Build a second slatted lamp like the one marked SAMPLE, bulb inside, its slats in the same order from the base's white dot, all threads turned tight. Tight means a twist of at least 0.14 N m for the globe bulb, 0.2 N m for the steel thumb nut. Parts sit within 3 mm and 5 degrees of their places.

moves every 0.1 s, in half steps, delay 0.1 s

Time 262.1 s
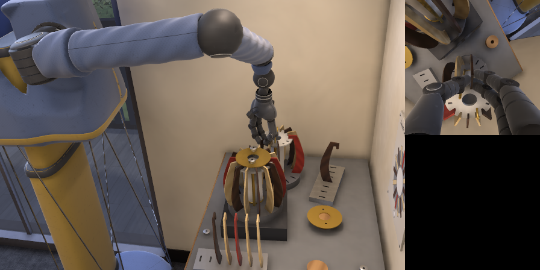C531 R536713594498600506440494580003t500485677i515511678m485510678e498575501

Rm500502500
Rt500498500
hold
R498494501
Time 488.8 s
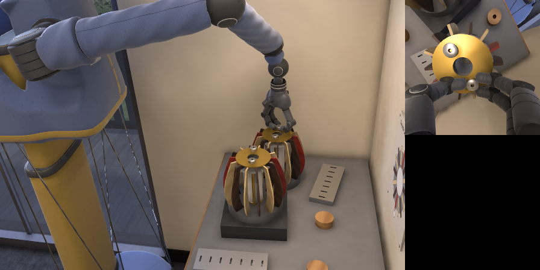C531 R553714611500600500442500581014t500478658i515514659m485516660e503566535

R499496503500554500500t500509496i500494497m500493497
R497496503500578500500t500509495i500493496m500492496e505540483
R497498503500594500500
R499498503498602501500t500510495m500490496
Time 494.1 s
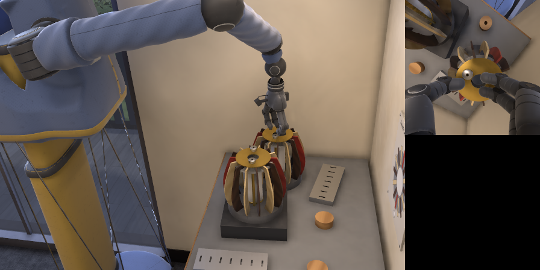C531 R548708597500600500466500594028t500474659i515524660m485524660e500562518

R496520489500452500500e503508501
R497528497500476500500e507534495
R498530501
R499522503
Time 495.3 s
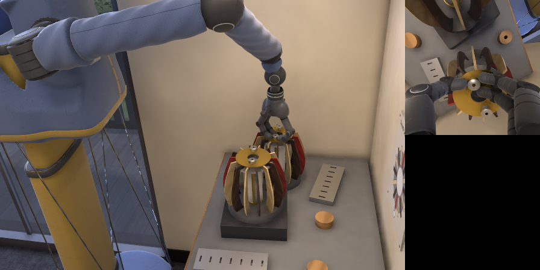C531 R548714594500600500432500573019t500478658i515520660m485519660e500563517

R499498503500502500500t500503500i500496500m500501500
R499498503500506500500t500499500i500499500m500501500
R499498503500512500500t500504498i500497499m500495498
R498498501500530500500t500509494i500493496m500490495
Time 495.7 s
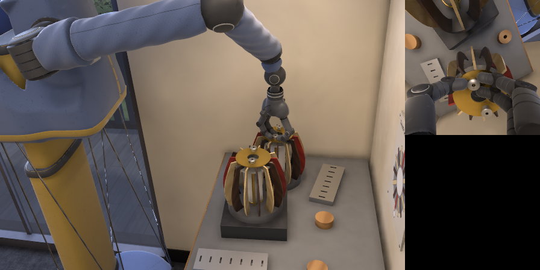C531 R547714594500600501433500575016t500479659i515518660m485518660e500564517

R496498501500550500500
R496498501498574501500t500510495i500492496m500491496e503536484
R494496502500592500500t500509496i500493497e502538482
R494496502500600500500
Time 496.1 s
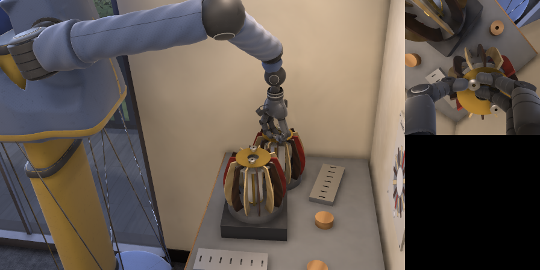C531 R547714594500600500464500593012t500481657i515516659m485516659e501569514

R496498501500602500500t500511495i500494497m500488495e501548478
R497498503500602500500t500512493i500494497m500486493
R499498503498604501500t500513493i500494497m500484492e500548483
R499500503498604501500
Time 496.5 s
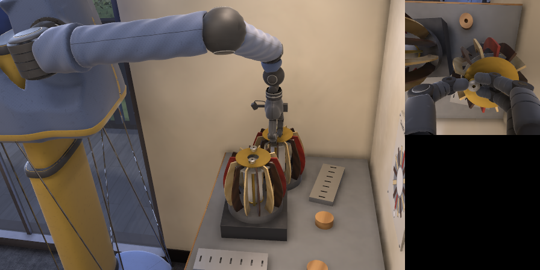C531 R546714594500600501537499593011t500482658i515512658m485518661e500577508

R499500503500602500500i500496498e499540485
R500498500500602500500
R500498500501604502500i500501500m500482491
R499500498501582502500e499534492
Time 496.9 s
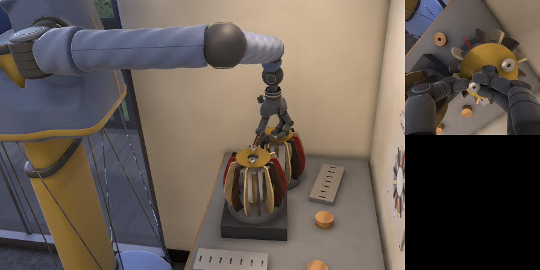C531 R546714595501600500591499541009t500482657i515508657m485520661e500586505

R499500496500540500500
Rt500511494i500503502m500483492
Ri500504502m500481491
R501500496501502502500
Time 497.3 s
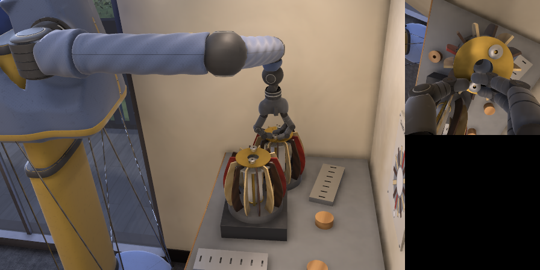C531 R546714595501600500600499506007t500483657i515507656m485520661e500590505

hold
hold
R498498501500500500500
hold
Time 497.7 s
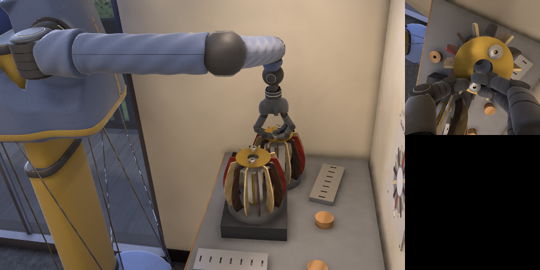C531 R546714595500600500600500506008t500483657i515507656m485520661e500590505

hold
Ri500504503m500480490
R497498503500500500500
hold
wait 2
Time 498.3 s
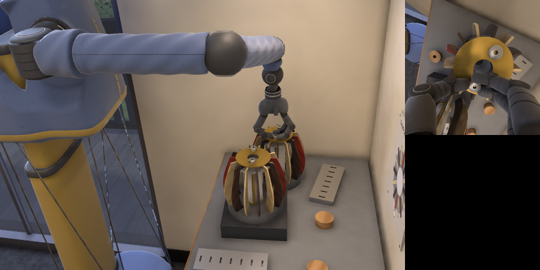C531 R546714595501600500600499507008t500484657i515507657m485520661e500590505

R499498503500500500500
hold
Ri500505503m500480489
hold
Rt500508495i500504503m500483491
Rt500503498i500501501m500493497
Rt500499500i500501500m500500501
R497498503t500498500i500502500m500501500
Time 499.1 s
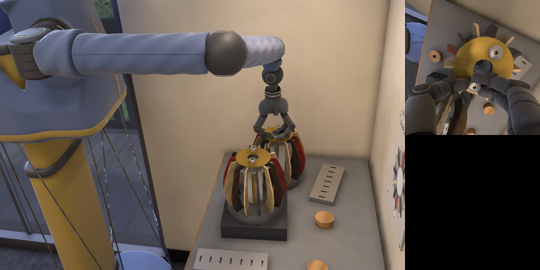C531 R546714595501600500600499507009t500483657i515507657m485521661e500590505

Rt500497500i500504500m500503500
Rt500496500i500506500m500504500
Rt500489500i500520502m500510499
Rt500489501i500525503m500513499
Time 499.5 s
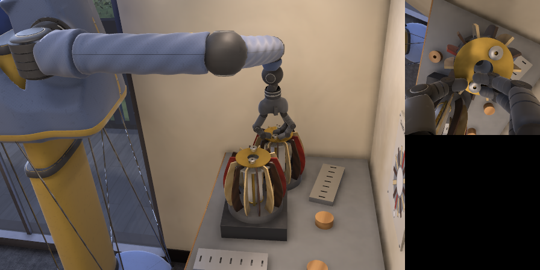C531 R546714596501600500600499507016t500479657i515511656m485525661e500590505

Rt500491501i500523503m500513499
Ri500509501m500505499
Ri500500501m500499500
Rm500496500
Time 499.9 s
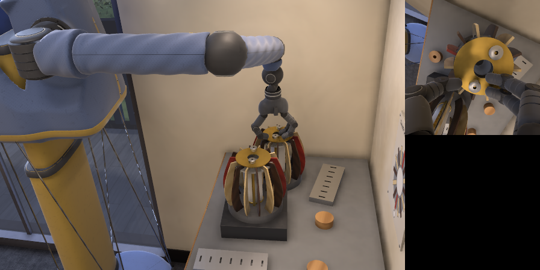C531 R546714596501600500600499507044t500468658i515534660m485537660e500590505

Rm500495500
R499496498m500496500
R500494494501502502500
R500478494
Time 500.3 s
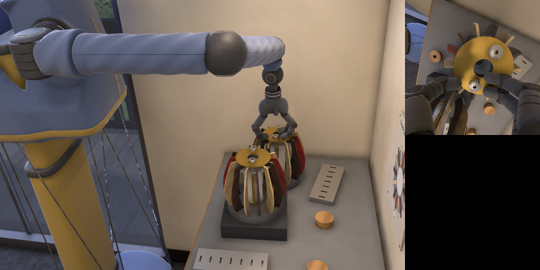C531 R546714595501600500600499506041t500468658i515531660m485531660e500590505

R499458498
R497436503e499438503
R495420504e498418505
R498410505e494426502
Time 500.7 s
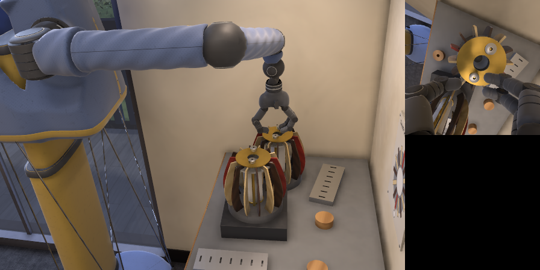C531 R546704594500600500600500506040t500468658i515531660m485531660e500583503

R499418503e492434503
R499436503e492432507
R499452503e494444513
R499476503e498480505
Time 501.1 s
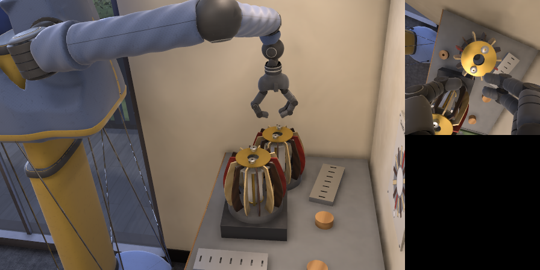C531 R546688594500600500600500506040t500468658i515531660m485531660e498566504

Re501502502
hold
hold
hold
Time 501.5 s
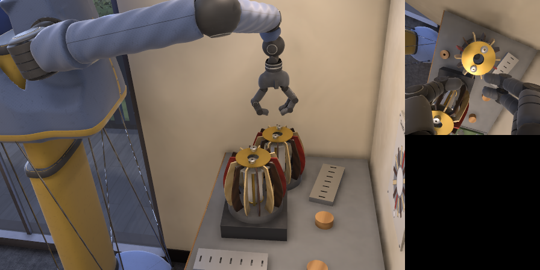C531 R546687594500600500600500506040t500468658i515531660m485531660e497563505

hold
hold
hold
hold
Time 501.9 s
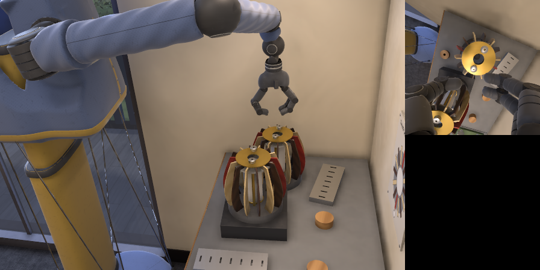C531 R546687594500600500600500506040t500468658i515531660m485531660e497563505

hold
hold
hold
hold
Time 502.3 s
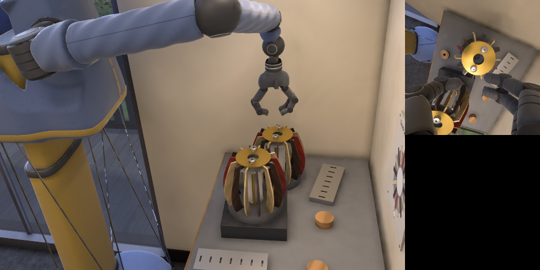C531 R546687594500600500600500506040t500468658i515531660m485531660e497563505

done
